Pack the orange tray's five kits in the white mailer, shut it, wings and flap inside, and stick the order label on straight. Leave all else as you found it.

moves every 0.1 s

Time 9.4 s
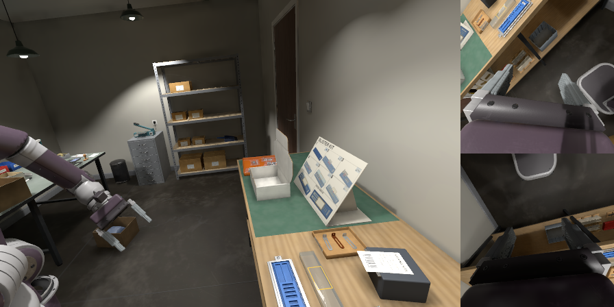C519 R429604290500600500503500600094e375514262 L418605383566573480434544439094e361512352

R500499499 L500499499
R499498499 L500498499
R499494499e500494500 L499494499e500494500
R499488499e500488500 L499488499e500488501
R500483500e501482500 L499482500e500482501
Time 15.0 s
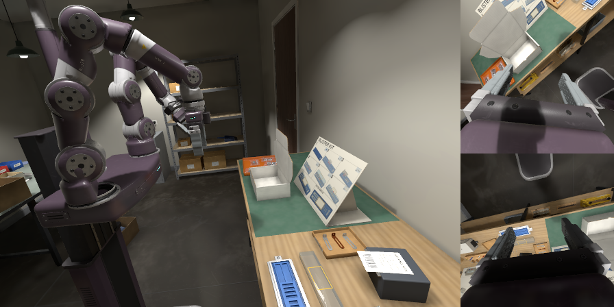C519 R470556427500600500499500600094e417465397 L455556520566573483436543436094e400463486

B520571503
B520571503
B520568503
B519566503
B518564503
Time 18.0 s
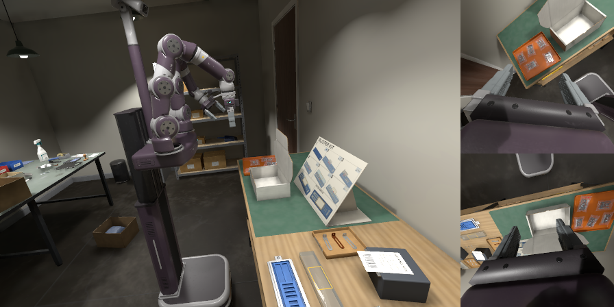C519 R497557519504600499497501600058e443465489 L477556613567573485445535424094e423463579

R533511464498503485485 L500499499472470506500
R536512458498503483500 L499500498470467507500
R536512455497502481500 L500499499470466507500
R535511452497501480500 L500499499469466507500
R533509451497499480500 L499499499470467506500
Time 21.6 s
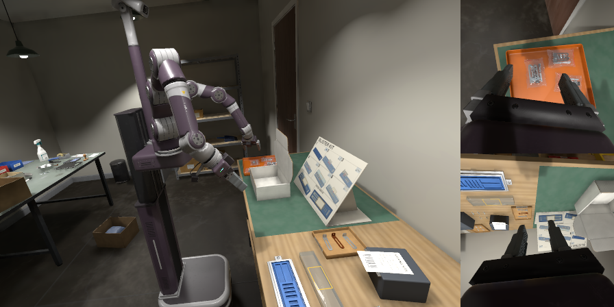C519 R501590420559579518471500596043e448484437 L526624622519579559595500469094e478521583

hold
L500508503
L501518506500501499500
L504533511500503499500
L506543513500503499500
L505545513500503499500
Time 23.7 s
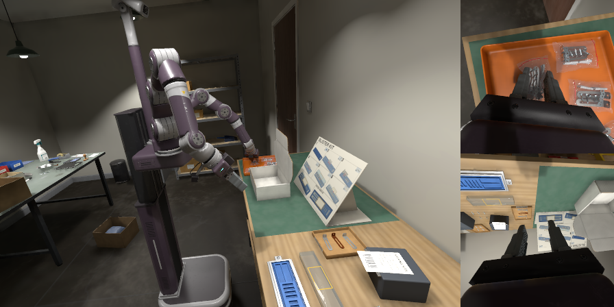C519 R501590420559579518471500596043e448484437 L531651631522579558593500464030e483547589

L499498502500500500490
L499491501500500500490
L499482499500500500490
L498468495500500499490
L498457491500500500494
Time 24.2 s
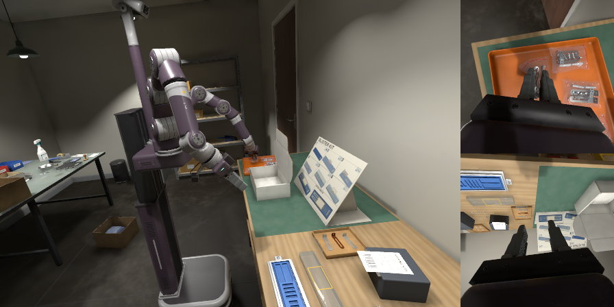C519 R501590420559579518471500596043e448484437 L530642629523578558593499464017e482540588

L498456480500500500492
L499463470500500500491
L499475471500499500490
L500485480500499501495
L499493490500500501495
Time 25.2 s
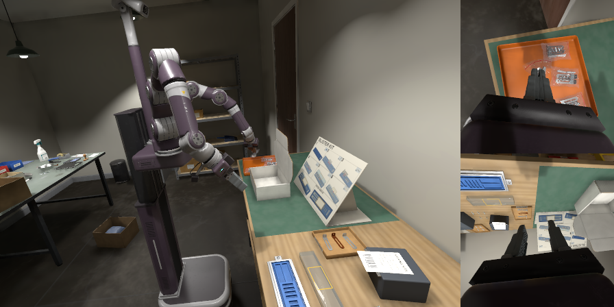C519 R501590419559579518471500596043e448484437 L530627617523578558593500464002e480524580

hold
hold
hold
L500499495500502500500
L500498489499506500500
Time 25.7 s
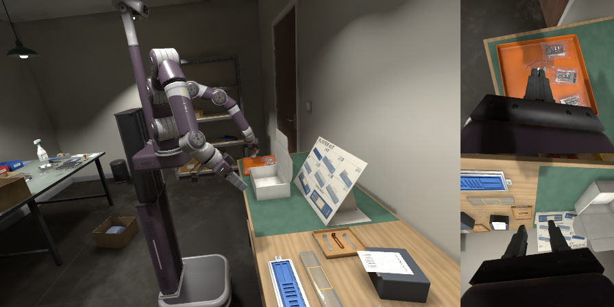C519 R501590420559579518471500596043e448484437 L530628616524578557592500462002e480524580

L501497479499512500500
L502496472499517501500
L502496468498519501500
L502497466498519501500
L502497466498519501500
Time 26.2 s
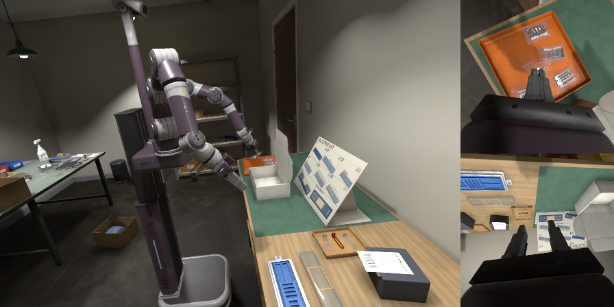C519 R501590419559579518471500596043e448484437 L531626600538580546577500436002e475520574

L503497466499520502500
L504497466498520502500
L504498466498520501500
L504498467498520501500
L504497467499520501500
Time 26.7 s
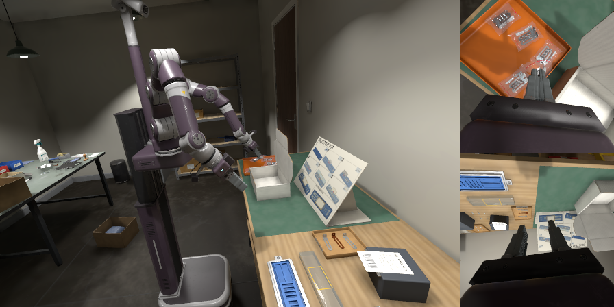C519 R501590419559579518471500596043e448484437 L533625584549582530553500415002e470518570

L504497466499520502500
L505498465499520502500
L505498466499520502500
L505498466499520502500
L505498466499520502500
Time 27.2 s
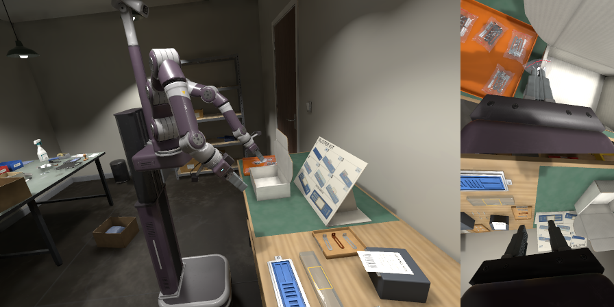C519 R501590419559579518471500596043e448484437 L536624566553584512520501402002e468518566

L505498465499520501500
L504498466499520501500
L504497466499520502500
L505497466499520502500
L504498465500520502500
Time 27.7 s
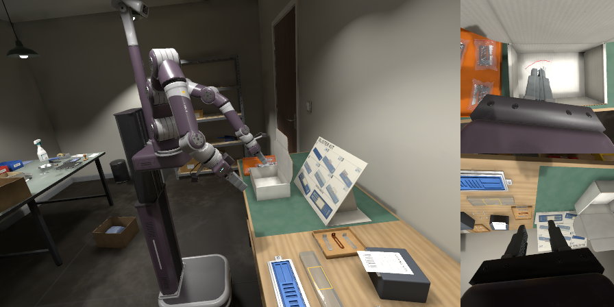C519 R501590419559579518471500596043e448484437 L539624546551586491481501402002e469519562

L504497465500520502500
L504498465500520502500
L504498465500520502500
L504498465500520501500
L504502465500519501500
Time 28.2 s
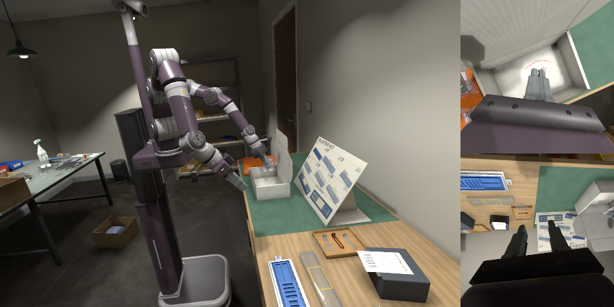C519 R501590419559579518471500596043e448484437 L541624527542588476448501415002e473520557

L504511467500518501500
L505529475500513501500
L505544484500508501500
L504549492
L503544497
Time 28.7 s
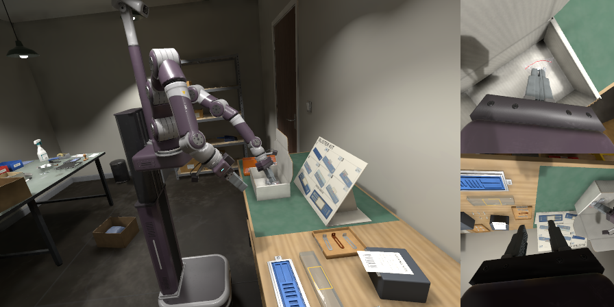C519 R501590419559579518471500596043e448484438 L543642517535589470434500425002e480537551

Re500500498 L502533500e498539501
Re501500497 L500522500499500499540e496528502
L499511501499500499540e498515501
L500505501499499499540
L500502501500499499519
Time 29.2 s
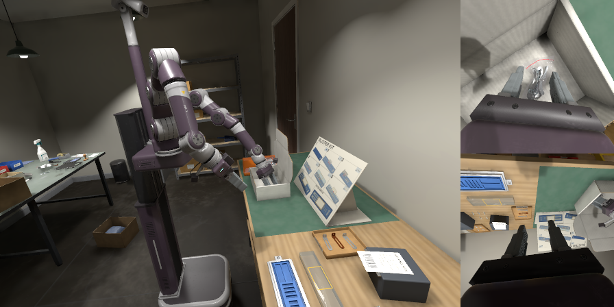C519 R501590419559579518471500596043e448483437 L544651517535588470435500424062e480549552

L500500501
hold
hold
hold
hold
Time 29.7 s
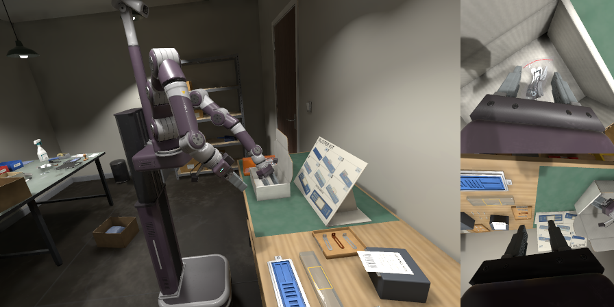C519 R501590419559579518471500596043e448483437 L544651517536588470435501424062e480549551

hold
hold
L498492501
L497482502
L496467503
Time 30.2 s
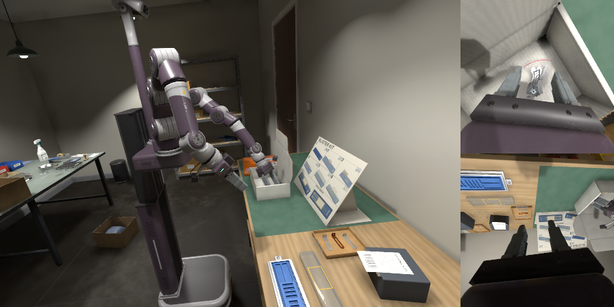C519 R501590419559579518471500596043e448483437 L543647517536588470435501424062e479546552

L496456505499501500530
L496450511499500500500
L496454519499499501500
L498470533499497500500
L501487547498495499500
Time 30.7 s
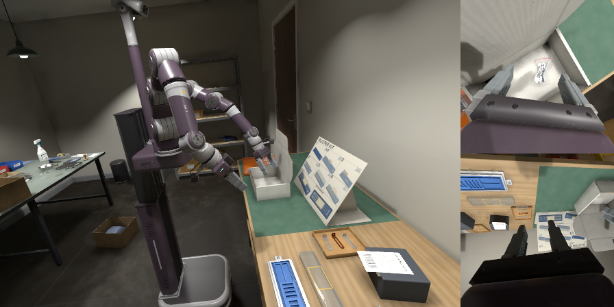C519 R501590419559579519471499596043e448483437 L542626527538587469437500423092e474527558

L502498555498494498500
L503501556498494498500
L502501555499493497500e496501526
L502501555499493497500e499498525
L502501555499493497500e501499526
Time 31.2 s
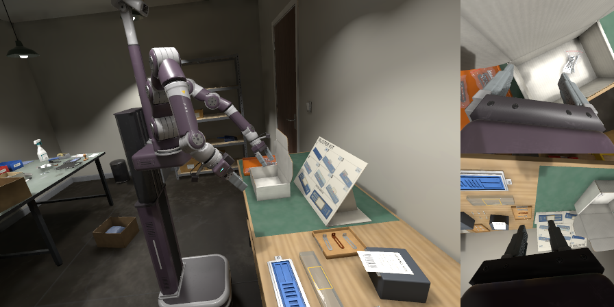C519 R501589419559579518471500596043e449483437 L545626553545584470445500416092e471528572

L502502555499493497500e502500526
L503500555499492497500e502500526
L503501555499493497500e502502526
L503501556499493497500e500506527
L502501555499493497500
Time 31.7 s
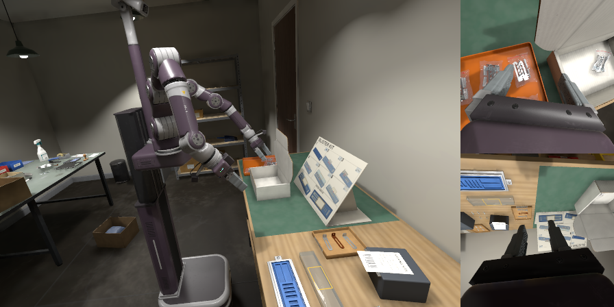C519 R501590419559579518471500596043e449483436 L547627581553581474456500410092e471529586

L503501555499493497500
L505501554499493497500
L509503552499494497500
L512505548499495497500
L511505536500496497500
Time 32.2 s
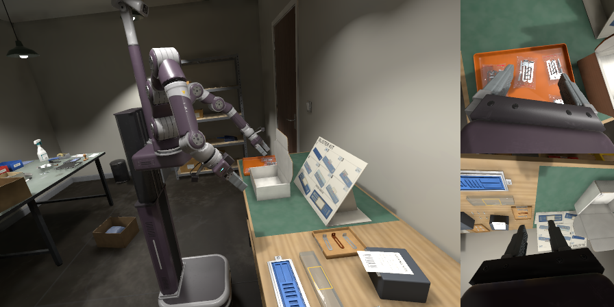C519 R501590420559579518471500596043e449483437 L552630610560577478466499406092e473536600

L508503524
L504500511
L501499503500499499500
hold
hold
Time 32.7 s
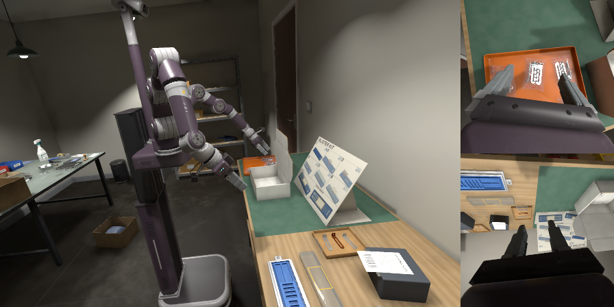C519 R501590420559579518471500596043e449483437 L553630615561576479468500405092e473539603

L499499500
hold
L500502500
L502509499
L506519497
L510531496
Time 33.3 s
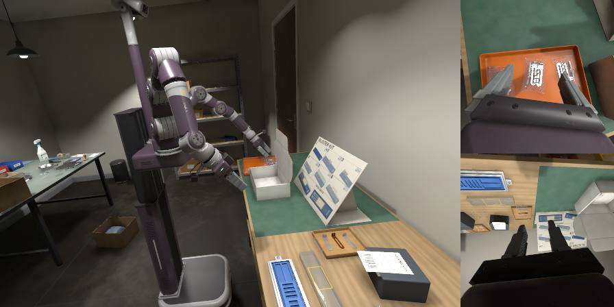C519 R501590420559579518471500596043e449483437 L555636614561576479468499405092e475543603

L511536496501499500500
L510532497
L507525498
L505519498
L502511499
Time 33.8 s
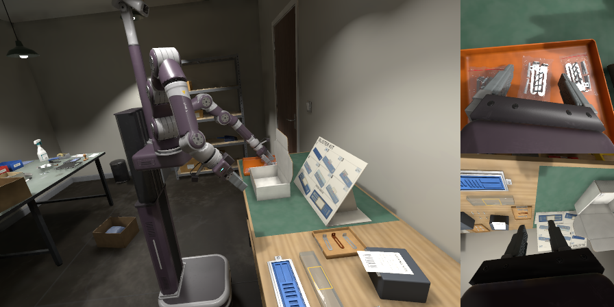C519 R501590420559579518471500596043e449483437 L560650612561577480468500405092e479558603

L501504500
hold
hold
hold
L499499500500500500460
L500499500500500500460
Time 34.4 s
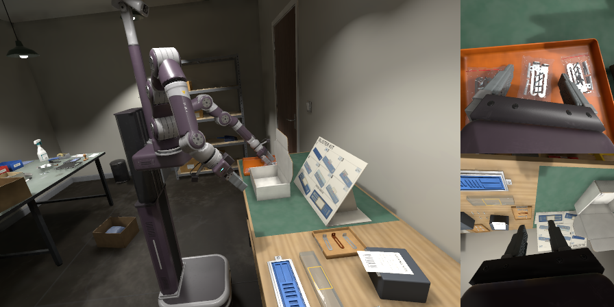C519 R501590420559579518471500596043e449483437 L560651612561576480469500405092e479559603

L500499500500500500460
L500499499500500500460
L501499499500500500490
L501499500500500500490
L500500500500500500490
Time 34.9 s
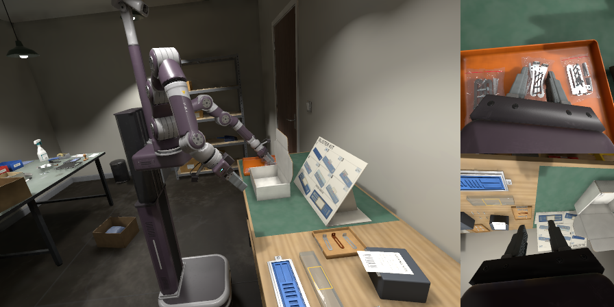C519 R501590420559579518471500596043e449483437 L561651612561577480468500405023e480560602

L500498500500500500490
L499491500500500500492
L498482500500500500490
R499499500e499501502 L495467500500500499491
Re499502503 L491456497500500500492
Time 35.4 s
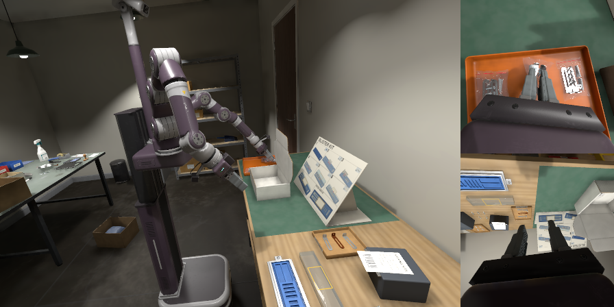C519 R501590420559579518471500596043e448483437 L560642612562576480469501405006e479553602

L482454491500500500494
L474461484
L475474483
L482485487
L491494493
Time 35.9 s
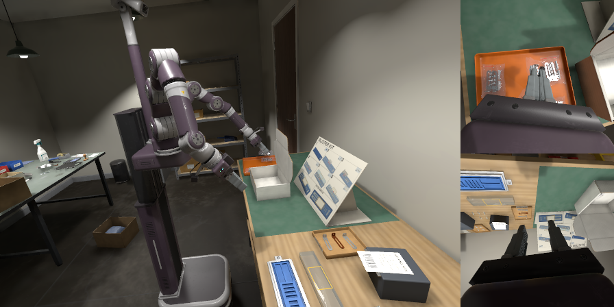C519 R501590419559579518471500596043e448484437 L550627605562576481469501405003e471534597

L497498498
hold
hold
L498499500
hold
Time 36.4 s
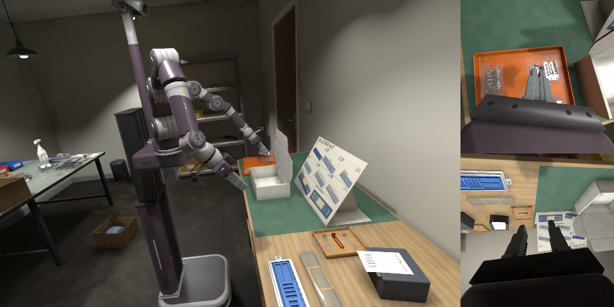C519 R501590420559579518471500596043e448484437 L550627605561576480469501405003e470533597

L498498500
hold
hold
hold
L497498493500501500500
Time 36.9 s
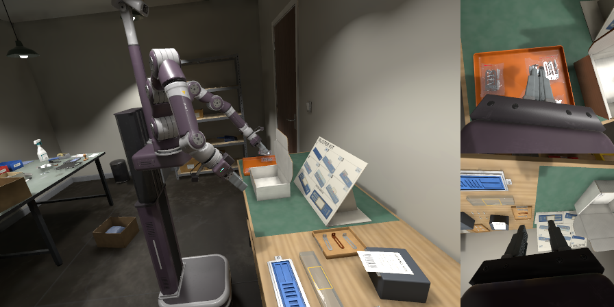C519 R501590420559579518471500596043e448484437 L550627605561576480469500405003e470533597

L494498484500502501500
L491497470500504502500
L489495459500506502500
Re500500501 L487495452501507502500e498484478
Re500500502 L486495449501507503500e502482478
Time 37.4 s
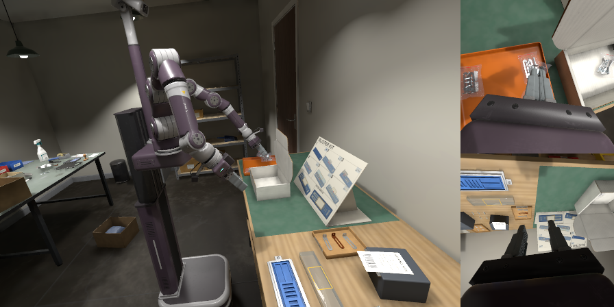C519 R501590419559579518471500596043e448484438 L544625586557579476460501408004e469528589

L488495449501508503500e502484477
L491495449501508503500
L494495448501508503500
L497496448501509503500
L500494448500509502500
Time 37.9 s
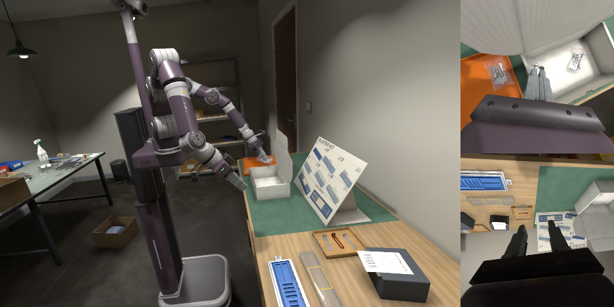C519 R501590419559579518471500596043e448484437 L541623559549582471448501415004e470521576

L500497450501508502500
L501508456501507502500
L502522465500505502500
L503536479500503501500
L503544491
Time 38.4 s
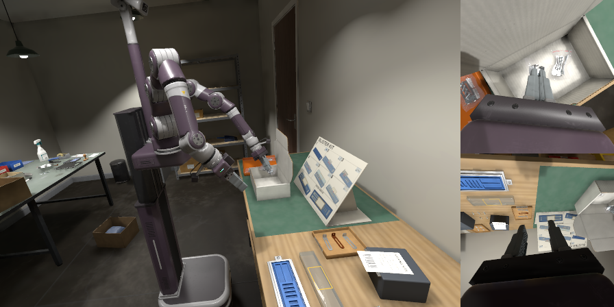C519 R501590419559579518471500596043e448484437 L543634540543585468440500420004e476527566

L502544498
L501537501499500499500
L500527501
L500519502500500499540
L500510502500500499540
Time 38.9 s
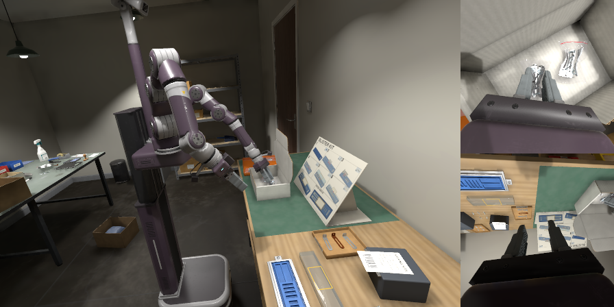C519 R501590419559579518471500596043e448484437 L544650539543584468439500420039e478545565

L499504502500500500538
L499501502
hold
hold
hold
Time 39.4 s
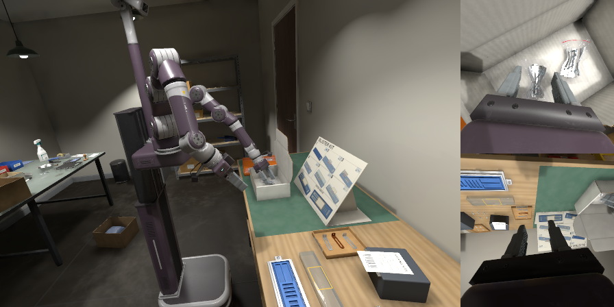C519 R501590419559579518471500596043e448484437 L544651540543584467440500420062e479546565

hold
hold
hold
hold
L499499502
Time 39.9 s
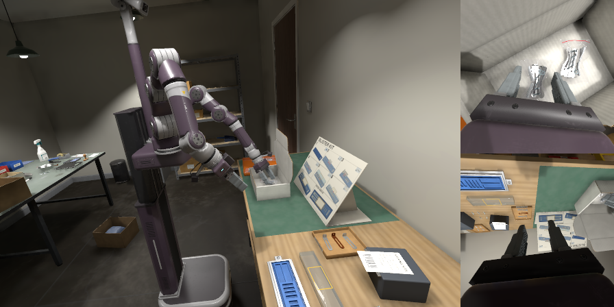C519 R501590419559579518471500596043e448484437 L544651540543584467440500420062e479546565

hold
hold
hold
L499492501
L498483502
L497469503499499499500
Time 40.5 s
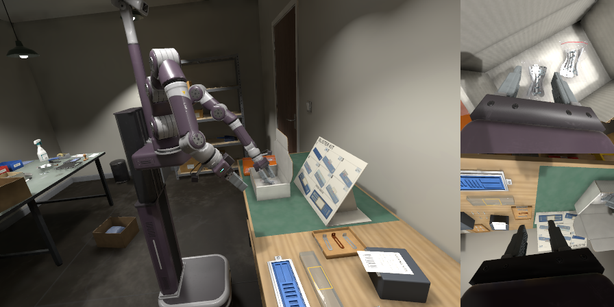C519 R501590419559579518471500596043e448484437 L544647540543584468440500420062e478543566

L496458504499499499512
L495451507
L493454513500498500500
L491470528499494500500
L490488543499491500500
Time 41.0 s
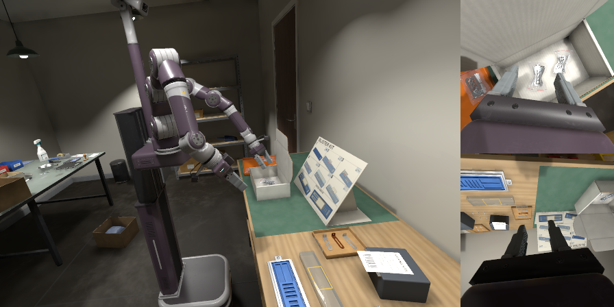C519 R501590419559579518471499596043e448484437 L541627547546583469444500417074e472524569

L489499551499489500500
L488502553499488499500
L488503553499488499500
L487503553500487499500
L483503551500487499500
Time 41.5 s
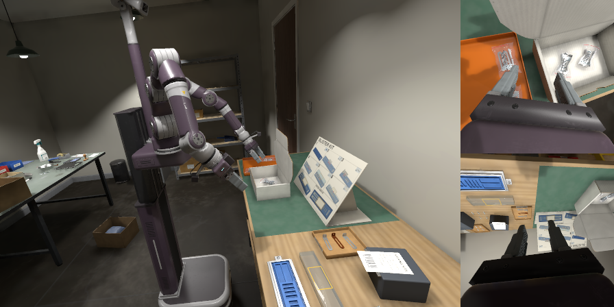C519 R501590419559579518471500596043e448484437 L536627573553582478462499408074e464524580

L476504547500488499500
L468505539500488498500
L463506529500490499500
L468505519500492499500
L478504511
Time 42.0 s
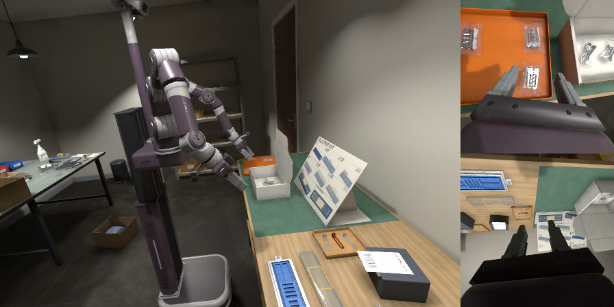C519 R501590420559579518471500596043e448484437 L521630591558580487479499402074e460520589

L488502506501498500500
hold
L499500501500499500500
hold
hold
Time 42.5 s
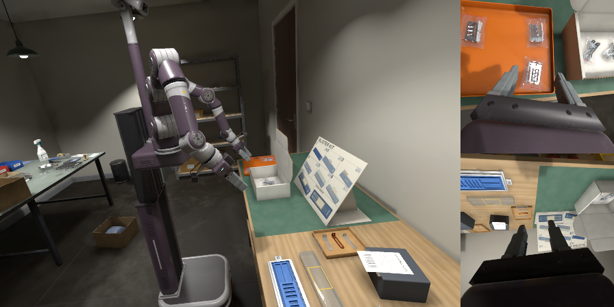C519 R501590419559579518471500596043e448484437 L518630592559580489482500402074e460520590

L501505501500503500508
L503513501500506500500
Re500500501 L506525502500510500500e525518517
L508533502500513501500
L507535501500512501500
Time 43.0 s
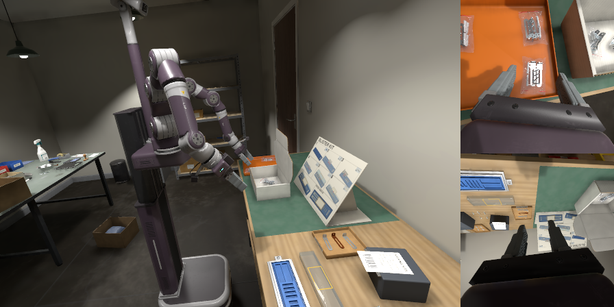C519 R501590419559579518471500596043e448484438 L521640593556581481469500405082e468528595

L506530501500509500500
L504523499
L503515499
L501508499
hold
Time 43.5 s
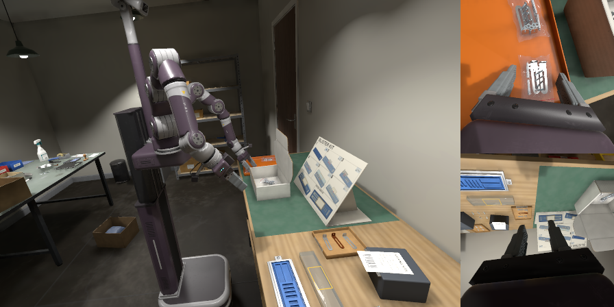C519 R501590419559579518471500596043e448484438 L524651592554581477461499408082e472539598

hold
hold
L500499500500500500460
L501499500500500500460
L501499500500500500460
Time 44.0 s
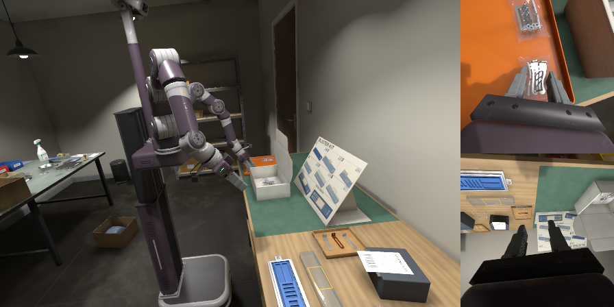C519 R501590420559579518471500596043e448484438 L524651592554581477461500408032e472539597

L500499500500500500490
L500500500500500500490
L500500500500500499490
L500499500500500499490
L500498500
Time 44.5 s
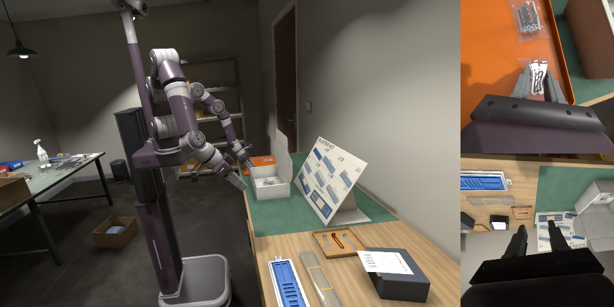C519 R501590420559579518471500596043e448484438 L525651592555580477461500408029e472539597

L500492500
L499482500500500500490
L500468501500500500490
L503457503500500500494
L514456506500500500494
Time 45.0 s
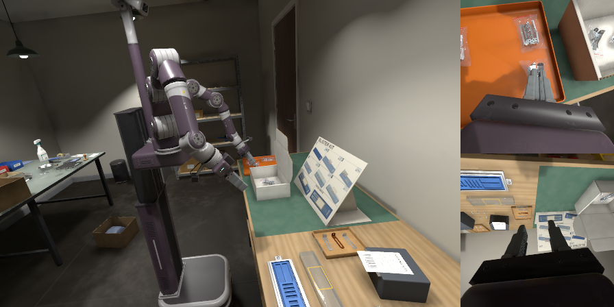C519 R501590419559579518471500596043e448484438 L526637593555581478462500408004e471528596

L526462508
L527474507
L520485505500501501495
L510493503
hold
